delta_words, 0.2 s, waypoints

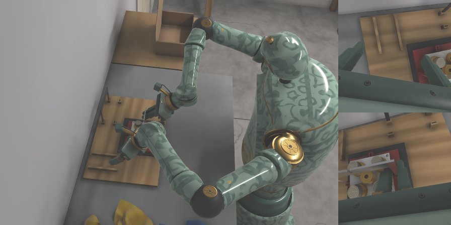R -27 1146 975, -73 68 6, 8 0 100, 11. L -106 1113 777, -51 82 26, 46 0 89, 110. Camera 1234, 4 75 65, 100 -6 0

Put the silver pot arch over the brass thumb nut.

R down 2 tipaway 0 close 11 L right 0 tipaway 0
